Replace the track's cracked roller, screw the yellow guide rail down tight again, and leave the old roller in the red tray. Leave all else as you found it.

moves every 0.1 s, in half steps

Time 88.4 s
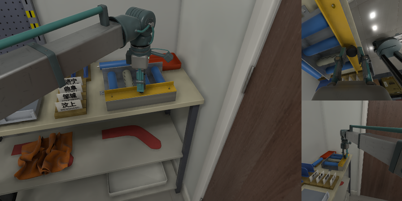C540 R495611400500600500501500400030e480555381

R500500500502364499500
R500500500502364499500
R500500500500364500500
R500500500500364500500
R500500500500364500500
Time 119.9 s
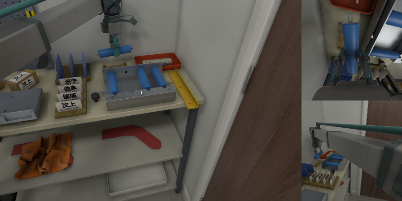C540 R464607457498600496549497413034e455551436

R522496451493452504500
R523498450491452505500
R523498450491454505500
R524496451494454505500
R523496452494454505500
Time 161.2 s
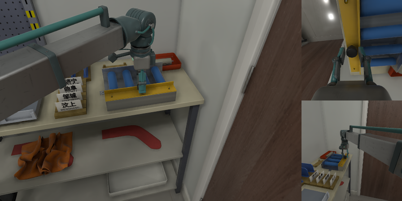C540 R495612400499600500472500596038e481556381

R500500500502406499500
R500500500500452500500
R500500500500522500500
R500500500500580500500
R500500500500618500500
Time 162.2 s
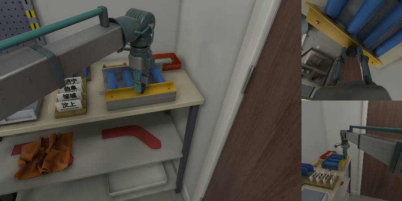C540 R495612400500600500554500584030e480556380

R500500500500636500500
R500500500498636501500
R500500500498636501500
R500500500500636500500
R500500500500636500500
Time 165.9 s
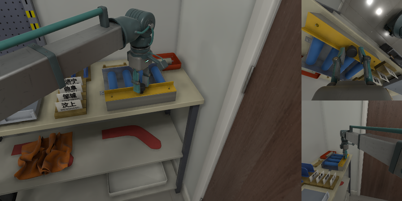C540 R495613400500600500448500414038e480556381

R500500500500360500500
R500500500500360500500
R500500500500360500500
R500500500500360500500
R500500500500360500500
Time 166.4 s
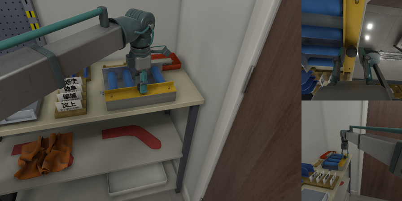C540 R495612400500600500547500412038e480556380

R500500500500358500500
R500500500500358500500
R500500500500360500500
R500500500500360500500
R500500500500368500482
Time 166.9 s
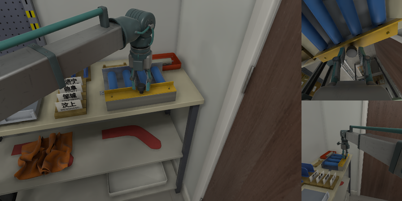C540 R495612400500600500600500496038e480556380

R500500500500402500500
R500500500500450500500
R500500500500516500500
R500500500500572500500
R500500500500608500500
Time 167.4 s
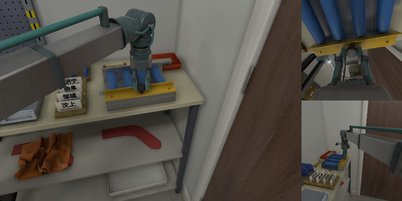C540 R495612400500600500600500503029e480556380

R500500500500622500500
R500500500500624500500
R500500500500624500500
R500500500500624500500
R500500500498624501500
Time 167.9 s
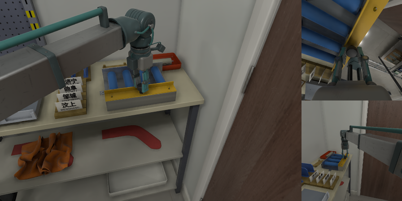C540 R495613400500600500563500423029e480556380

R500500500498624501500
R500500500500626500500
R500500500500626500500
R500500500500626500500
R500500500500624500500
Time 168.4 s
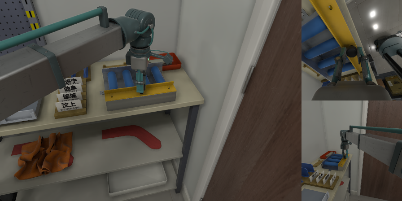C540 R495613400500600500476500403029e480556381

R500500500500622500500
R500500500500606500500
R500500500501590502500
R500500500501578502500
R500500500501572502500
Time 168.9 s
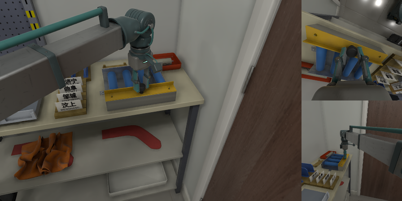C540 R495613400500600500418500443029e480556381

R500500500501570502500
R500500500500568500500
R500500500500550500500
hold
hold
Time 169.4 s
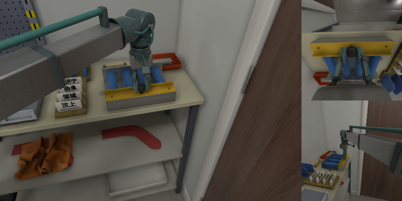C540 R495613401500600500403500474029e480556381

hold
hold
R500500500500504500513
hold
hold
hold
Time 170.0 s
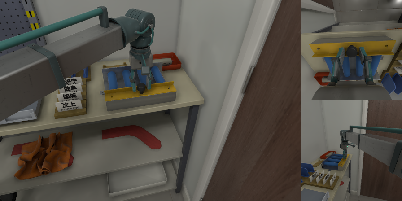C540 R495613400500600500403500476042e480556381

hold
hold
R500488500500500500540
R500466500500500500540
R500438500500500500540
R500412500500500500540
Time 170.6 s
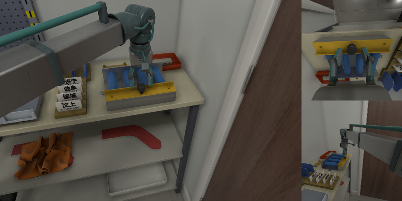C540 R495608401500600500403500476060e480552381

R500408500500500500536
R500420500
R500446500
R500470500
hold
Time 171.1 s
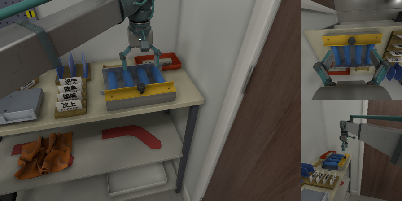C540 R495593400500600500403500476096e480539381

hold
hold
hold
hold
hold
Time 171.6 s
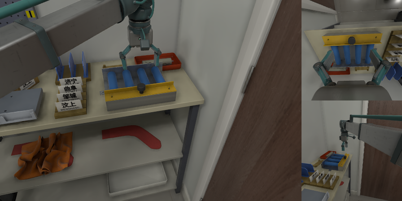C540 R495592400500600500403500476096e480539381

hold
hold
hold
hold
hold
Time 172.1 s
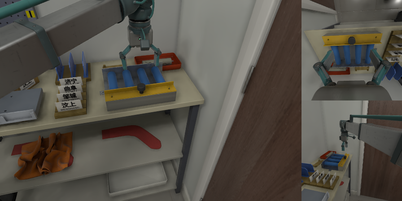C540 R495592400500600500403500476096e480539381

done
